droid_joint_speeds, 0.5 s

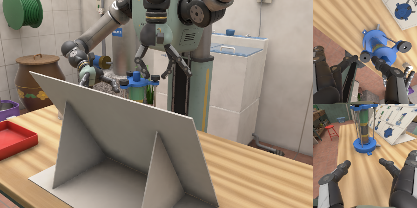R joints 35 38 -53 117 -43 -1 140, 433 93 95, 6 94 -35, 100 -6 0, 70, tips 0 -45 145, 23 101 130, 0 43 147, -23 102 129. L joints -17 131 23 128 -65 31 -69, 407 339 212, -1 0 -100, 79 -62 -1, 32, tips 0 25 145, 23 -96 135, 0 -24 146, -23 -98 133. Torso joints 647. Camera 969 977 438, -62 -70 -35, -75 66 2

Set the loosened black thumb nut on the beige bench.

[0.00, 0.00, 0.00, 0.00, 0.00, 0.00, 0.00, 0.44, 0.000, 0.000, 0.000, 0.000, 0.000, 0.000, 0.000, 0.000, 0.000, 0.000, 0.000, 0.000, 0.07, 0.11, -0.15, 0.00, 0.17, 0.04, -1.96, 0.75, 0.000, 0.000, 0.000, 0.000, -0.004, -0.003, 0.000, 0.000, 0.000, 0.000, -0.004, -0.005, 0.000]
